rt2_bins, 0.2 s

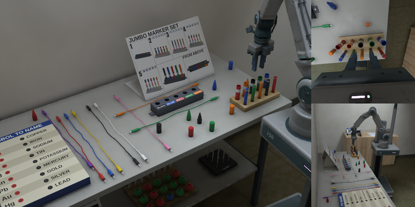R -37 -423 164, 0 0 -100, -99 -12 -1, 34. Base. Camera 1008 775 1055, -34 -74 -58, -90 43 -2

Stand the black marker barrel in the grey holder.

0 134 124 104 129 128 128 176 128 128 128
